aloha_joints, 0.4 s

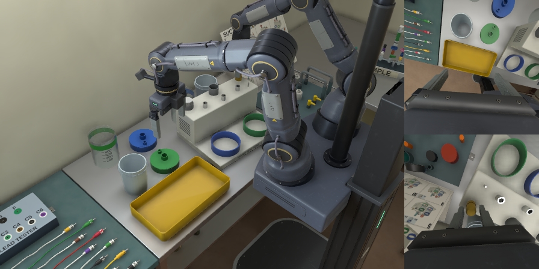R joints -39 48 -43 90 14 54 150, 509 -138 183, -1 0 -100, -46 89 0, 36. L joints 23 0 5 104 -20 71 -2, 350 379 317, 0 -1 -100, 17 -99 1, 110. Torso joints 579. Base. Camera -383 999 1121, 52 -54 -66, -72 -70 0
[0.405, -0.001, 0.095, 1.809, -0.347, 1.243, -0.039, 1.00, -0.679, 0.841, -0.758, 1.571, 0.239, 0.947, 2.621, 0.33, 0.579, 0.000, 0.000, 0.000]

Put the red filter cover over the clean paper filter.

[0.405, -0.001, 0.095, 1.809, -0.347, 1.243, -0.039, 1.00, -0.555, 0.769, -0.546, 1.578, 0.027, 0.921, 1.902, 0.33, 0.579, 0.000, 0.000, 0.000]
